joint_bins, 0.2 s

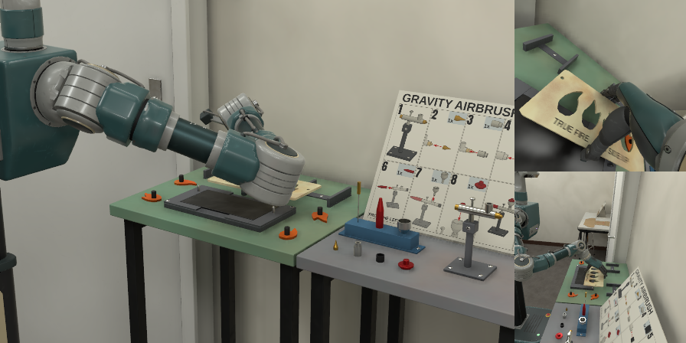R joints 53 51 -62 112 37 -69 54, 567 -146 54, 7 3 -100, 99 9 7, 96, tips 16 -23 117, 21 104 125, 4 99 127, -13 100 122, -28 110 98. Torso joints 705. Base. Camera -880 -1312 683, 74 60 -31, 63 -78 0

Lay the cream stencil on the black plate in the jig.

120 130 127 148 117 120 143 253 128 128 128 128 128 128 128 128 128 128 128 128 128 128 128 128 128 128 128
